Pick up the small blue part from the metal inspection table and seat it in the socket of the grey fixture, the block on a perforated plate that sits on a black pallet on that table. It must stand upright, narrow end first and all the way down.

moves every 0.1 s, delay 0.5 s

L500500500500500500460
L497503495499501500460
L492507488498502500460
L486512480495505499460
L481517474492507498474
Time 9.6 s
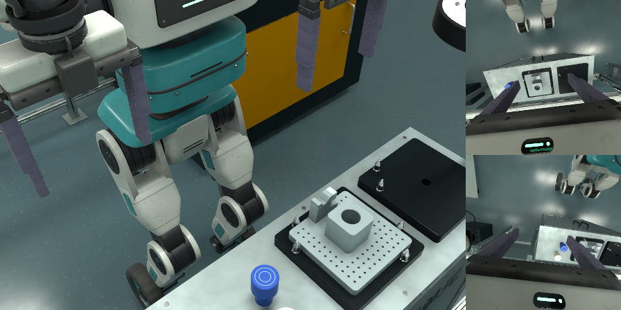C544 R459600351500600500577500563128e392542383 L541600400500600500578500563128e570546469

L478520472490509498500
L477522471488510497500e495505490
L478524472487511497500e496504492
L480524474487511496500
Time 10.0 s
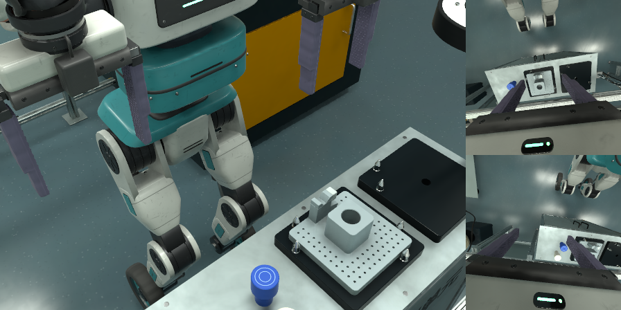C544 R459600351500600500577500563128e392542383 L539602397500600498579501561089e569547467

L481523475487511496500
L482524476488511495500
L483526476488511494500
L483527475487511494500
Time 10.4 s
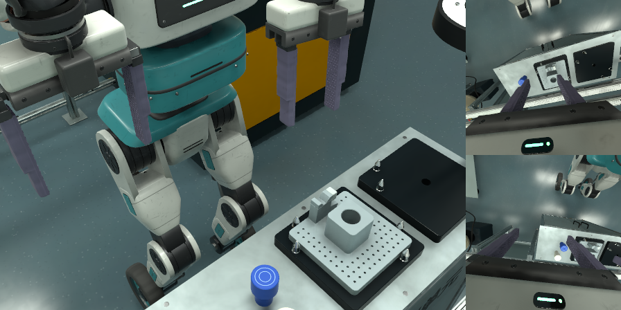C544 R459600351500600500577500563128e392542383 L529611384503598482587506549072e566550461

L484529474488510494500e490509487
L485532472488510494500e487511484
L487534473490508494500e486515482
L491533475494505496500e487519482
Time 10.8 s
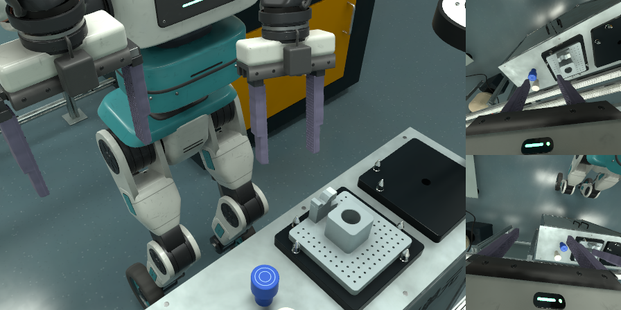C544 R459600351500600500577500563128e392542383 L521622374505593464594507532072e564553457

L495528479497502498500e489519485
L498523483e492516489
L500517488499500500500e494512492
L501512492
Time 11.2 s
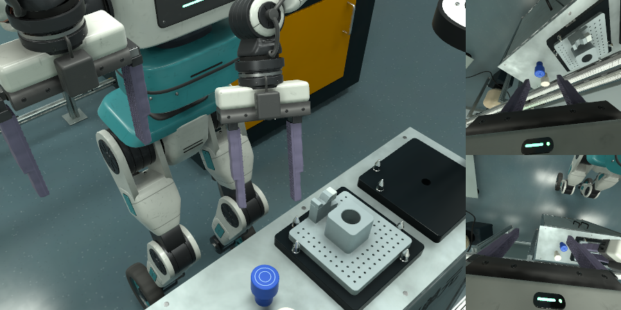C544 R459600351500600500577500563128e392542383 L514636362507585447599502516072e560557451

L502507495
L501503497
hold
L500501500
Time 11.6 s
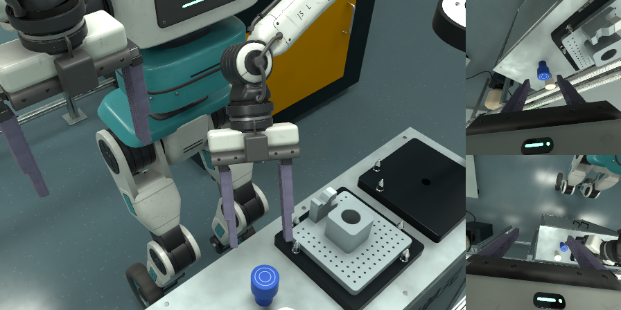C544 R459600351500600500577500563128e392542383 L512647353508582444599500513072e554565444

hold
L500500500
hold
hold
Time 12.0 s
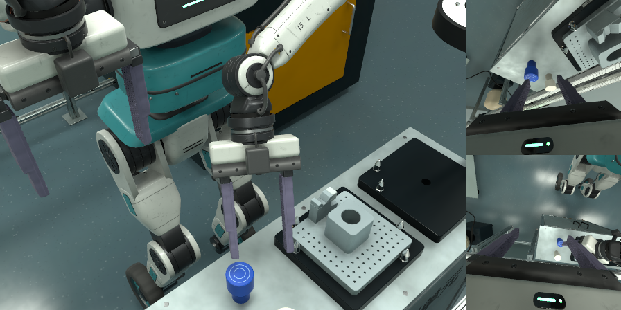C544 R459600351500600500577500563128e392542383 L512650351507582443599500513072e553568442

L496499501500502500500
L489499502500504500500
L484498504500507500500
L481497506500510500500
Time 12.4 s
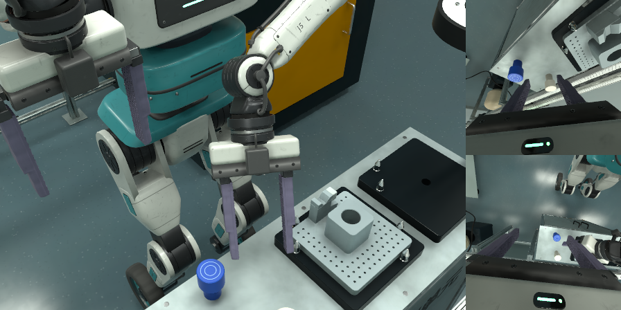C544 R459600351500600500577500563128e392542383 L512650351507582443599500513072e553568442

L480496506500512500500
L478496506500514500500
L477498506500512500500
L479500504500509500500e496499498
L484503501500506500500
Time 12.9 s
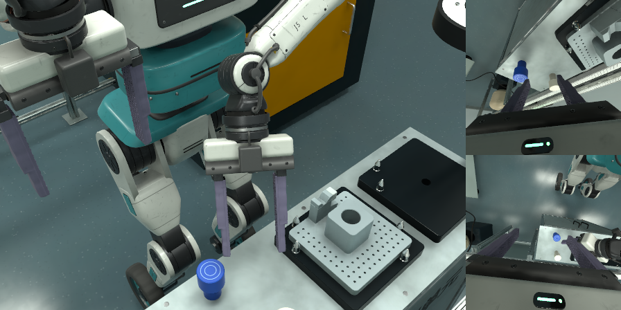C544 R459600351500600500577500563128e392542383 L508650352504582443600500507072e553568442

L491505498
L496506498
L499503498
L500501499
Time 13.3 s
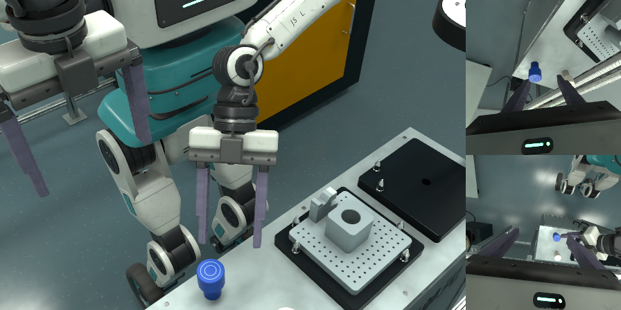C544 R459600351500600500577500563128e392542383 L498648355494582443599500488072e554568443

hold
hold
L498506495
L496513489
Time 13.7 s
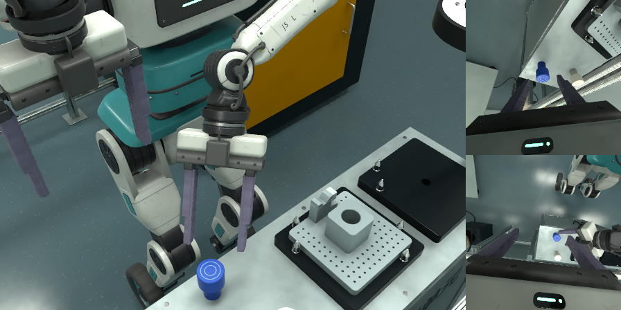C544 R459600351500600500577500563128e392542383 L494650355491582444598499483072e552569441

L496518486
L497519486
L497517489
L498512491500500500486
L500507494
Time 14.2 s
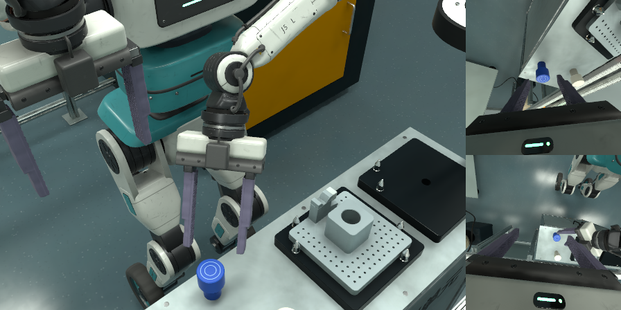C544 R459600351500600500578500563128e392542383 L493651354491582443599500483072e551570440

L500504497
L500502499
hold
L499500500
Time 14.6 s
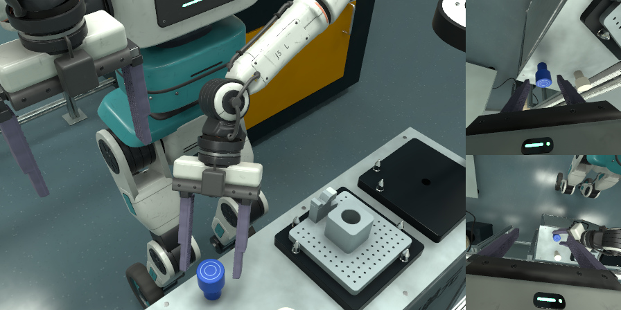C544 R459600351500600500577500563128e392542383 L492659348490582444599500483072e547578437

L500500500500500500460
L500500500500500500460
L500500500500500500490
L500500500500500500490
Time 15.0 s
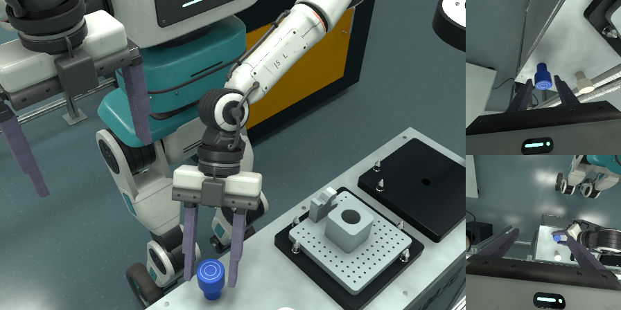C544 R459600351500600500577500563128e392542383 L492661346491582444599500483058e546580436

L500500500500500500490
hold
hold
hold
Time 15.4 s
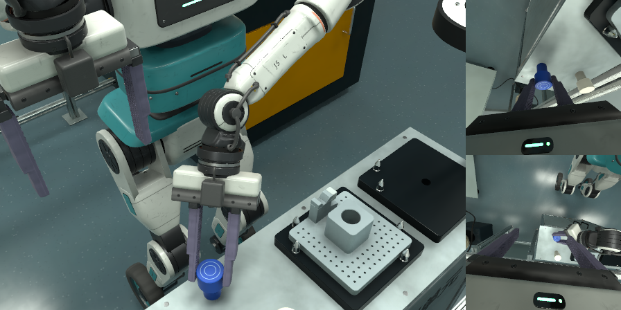C544 R459600351500600500577500563128e392542383 L492661346490582444599500483043e546580436

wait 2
L501492500e500491502
L503482501
L509473503500499500500
L516468506500497500500
L527466510501494500500
L536467513501491500500e522475518
L542471515501489500500e522474521
L545476516501487500500
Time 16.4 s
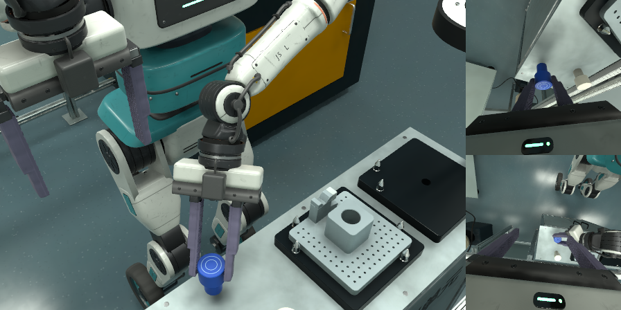C544 R459600351500600500577500563128e392542383 L492656347491582444599500483043e546577437

L548481517500486500500
L549484518500487500500
L550487518500489499500e522487525
L549491518500490499500e521489525
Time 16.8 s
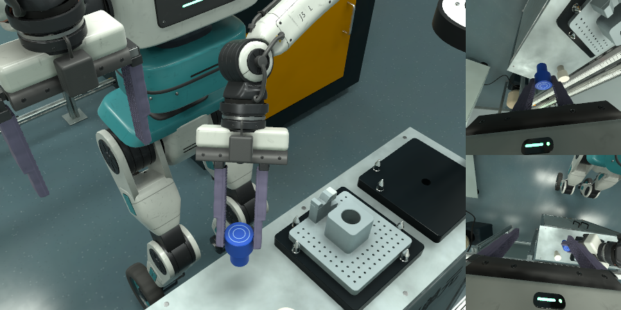C544 R459600351500600500577500563128e392542383 L505642351496582443600500493043e554567443

L544495517500494500500e522495525
L538499514
L529504511
L521508508
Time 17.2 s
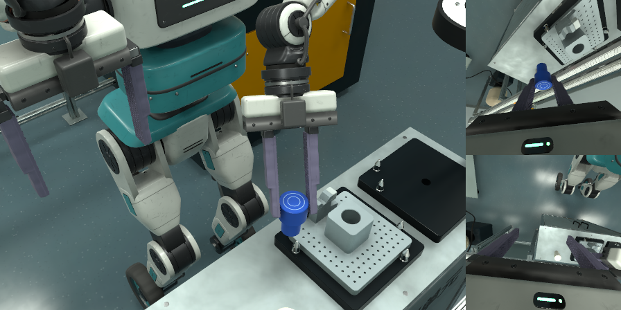C544 R459600351500600500577500563128e392542383 L526634359507582443599500513043e565560453

L512508504
L506507502
L503505501
L501504501
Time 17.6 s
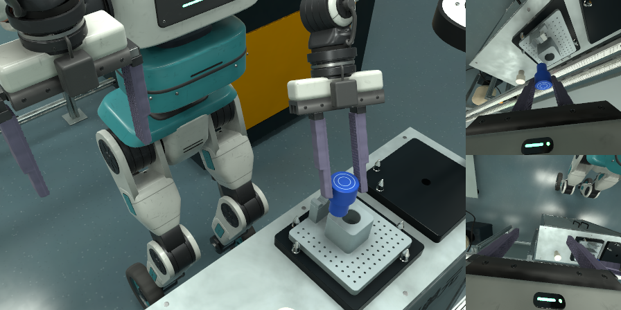C544 R459600351500600500577500563128e392542383 L545632366511582444598500520043e574557464

hold
hold
hold
L500502500
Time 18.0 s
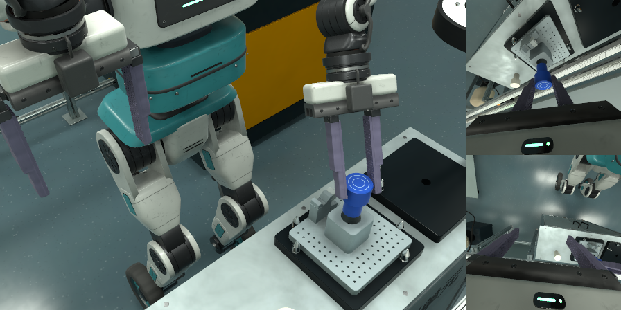C544 R459600351500600500577500563128e392542383 L550635368512582444598500520043e578560468

L500505500
L500506500
L500505500
L500505500
L499505500
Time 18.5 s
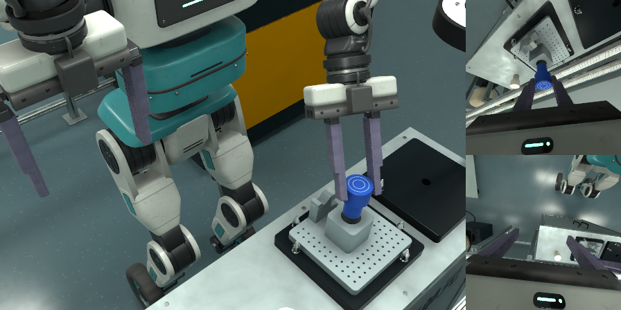C544 R459600351500600500577500563128e392542383 L550636368511582444598500520043e579560468

L500505500e497499497
L500505500
L500503500
hold
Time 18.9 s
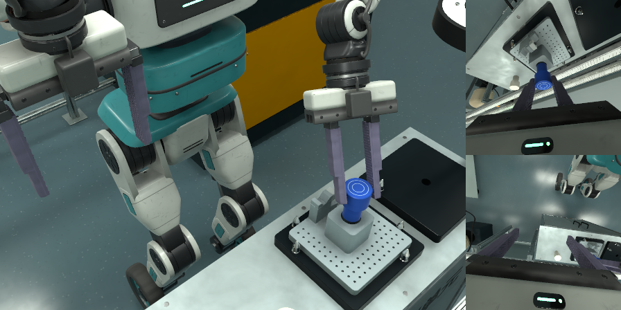C544 R459600351500600500577500563128e392542383 L550638368512582444598500520043e579561467

hold
hold
L500504500
L500509500
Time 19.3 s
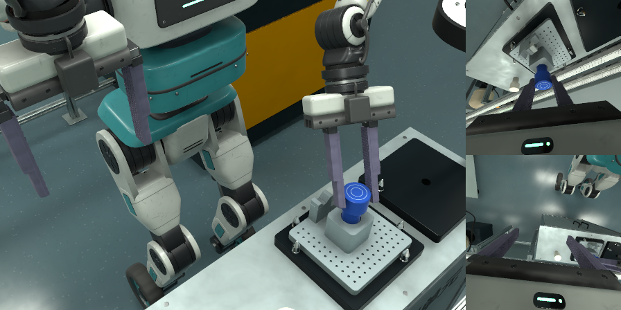C544 R459600351500600500578500563128e392542383 L550641368512582444598500520043e578561467

L500513500
L500513500
L500510500
L500507500
L500505500
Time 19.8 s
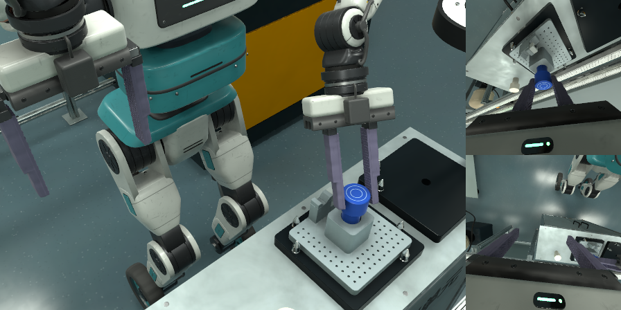C544 R459600351500600500577500563128e392542383 L550642368512582444598500520043e579562466

L500504500
hold
hold
L500504500501499500529
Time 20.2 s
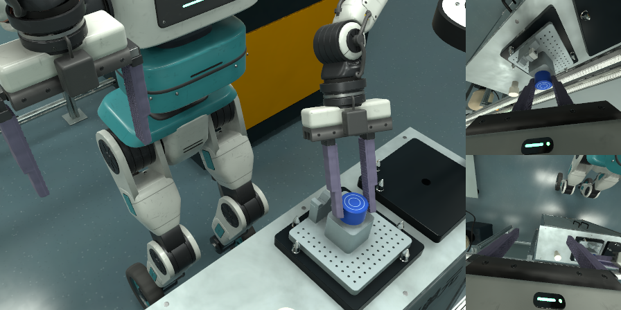C544 R459600351500600500577500563128e392542383 L550647368511582444598500520043e579565465

hold
L500504500500500500500
hold
hold
hold
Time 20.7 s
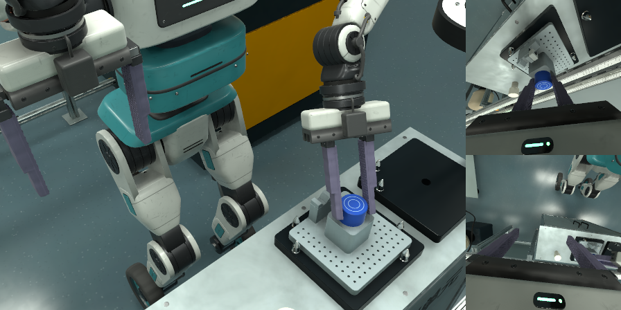C544 R459600351500600500577500563128e392542383 L550648368511582444598500520043e579565465

L500497502
L499493504
L498485508
L498478512e501484512
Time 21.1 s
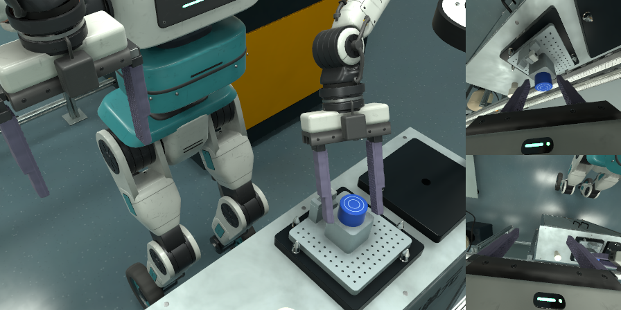C544 R459600351500600500578500563128e392542383 L550649367512582444598500520072e579566465

L497473516
L496468519
L496467519
L496470518
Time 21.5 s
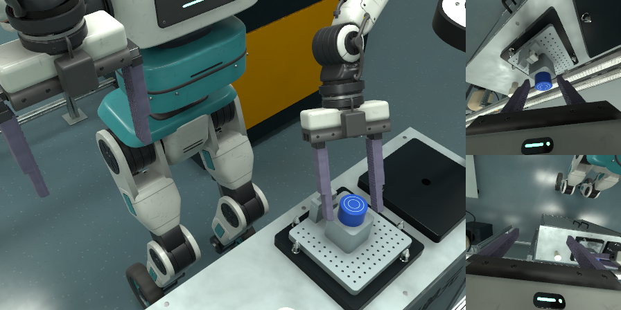C544 R459600351500600500577500563128e392542383 L549647368512582444598500520072e579565465

L496476515e499485515
L497482510
L499489506
hold
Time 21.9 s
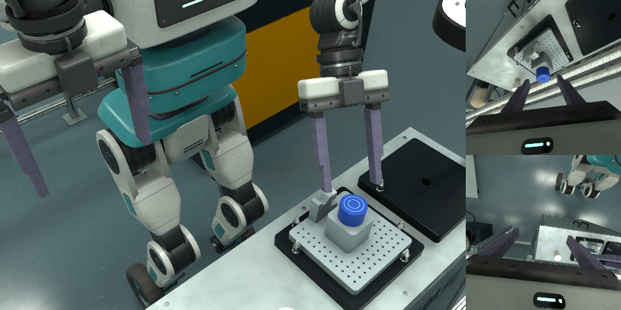C544 R459600351500600500577500563128e392542383 L548636375512582444598500520072e580558472

hold
hold
hold
L500500500
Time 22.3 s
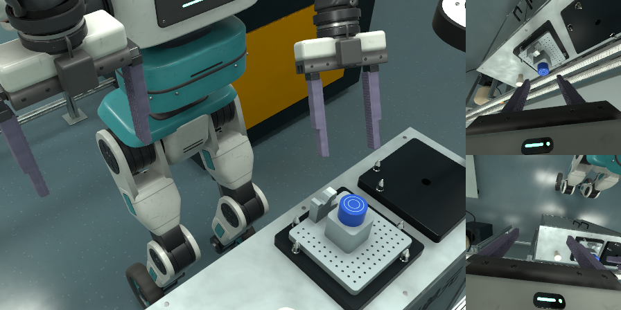C544 R459600351500600500577500563128e392542383 L547625382512582444598500520072e581552479

hold
hold
hold
hold
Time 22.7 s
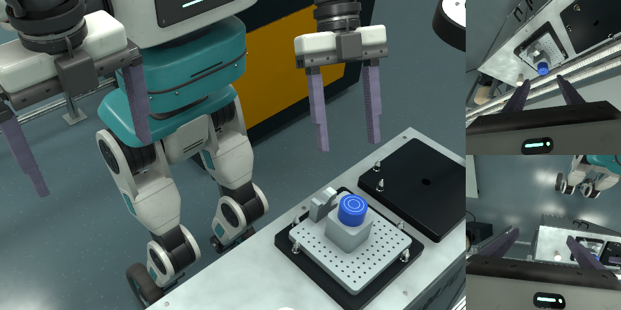C544 R459600351500600500577500563128e392542383 L547623382512582444598500520072e581551480

hold
hold
hold
hold
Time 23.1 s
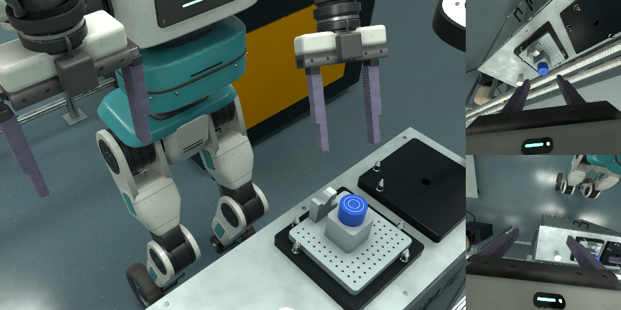C544 R459600351500600500577500563128e392542383 L547623382512582444598500520072e581551480

hold
hold
hold
hold
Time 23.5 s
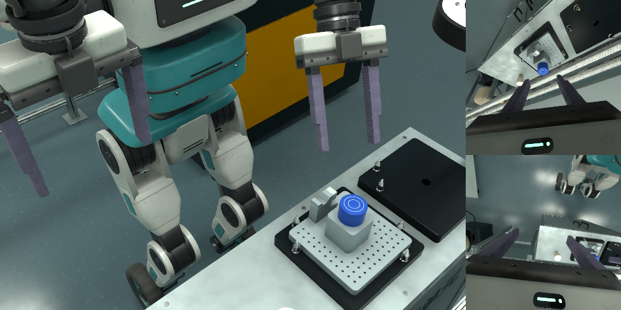C544 R459600351500600500577500563128e392542383 L547623382512582444598500520072e581551480

done
